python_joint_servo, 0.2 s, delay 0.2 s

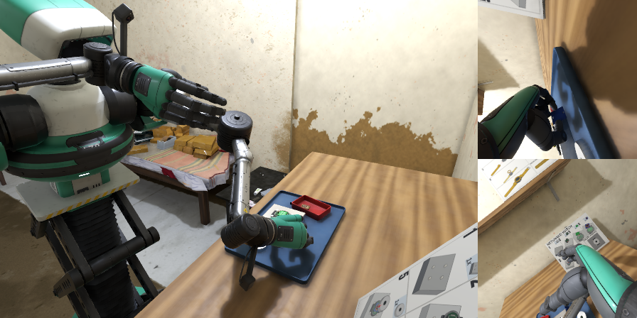R joints 120 27 -84 127 -136 79 -15, 450 116 400, 43 83 -35, 88 -48 -6, 96, tips 15 -12 123, 21 106 124, 4 106 125, -13 107 122, -28 104 102. L joints 81 26 -98 74 31 -115 60, 537 283 21, -44 70 -56, -85 -53 1, 11, tips 17 -27 107, 18 -64 107, 6 -44 70, -10 -41 62, -21 -40 56. Torso joints 222. Base. Camera 851 -250 502, -62 68 -39, 75 66 -3
right.servo_j([2.096, 0.471, -1.461, 2.209, -2.375, 1.370, -0.262])
right.gripper.move(0.096)
right.move_thumb(0.015, -0.012, 0.123)
right.move_index(0.021, 0.106, 0.124)
right.move_middle(0.004, 0.106, 0.125)
right.move_ring(-0.013, 0.107, 0.122)
right.move_little(-0.028, 0.104, 0.102)
left.servo_j([1.421, 0.451, -1.705, 1.299, 0.542, -2.002, 1.048])
left.gripper.move(0.011)
left.move_thumb(0.017, -0.027, 0.107)
left.move_index(0.018, -0.064, 0.107)
left.move_middle(0.006, -0.044, 0.070)
left.move_ring(-0.010, -0.041, 0.062)
left.move_little(-0.021, -0.040, 0.056)
torso.move(0.222)
base.move(0.000, 0.000, 0.000)

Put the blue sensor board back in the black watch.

right.servo_j([2.096, 0.471, -1.462, 2.209, -2.375, 1.370, -0.261])
left.servo_j([1.419, 0.462, -1.705, 1.309, 0.540, -2.001, 1.048])
left.gripper.move(0.010)
left.move_thumb(0.016, -0.028, 0.106)
left.move_index(0.018, -0.062, 0.106)
